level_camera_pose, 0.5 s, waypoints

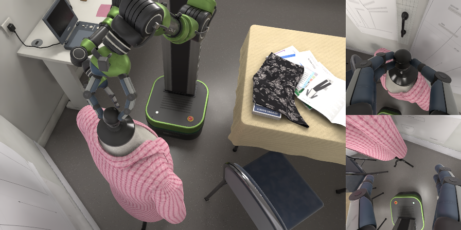R -334 975 615, 8 85 -53, -93 25 26, 126, tips 0 -75 146, 12 74 147, -12 74 147. L -149 500 289, -4 66 -75, -100 0 5, 32, tips 0 25 144, 12 -25 146, -12 -24 146. Camera 1921, -1 87 49, 100 1 0
R417744404508585447407525526126t500500500i500500500m500500500 L463625322496566425400500505032t500500500i500500500m500500500

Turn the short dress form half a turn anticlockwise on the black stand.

L463625323528566430407500463017t500476491i500521493m500518494
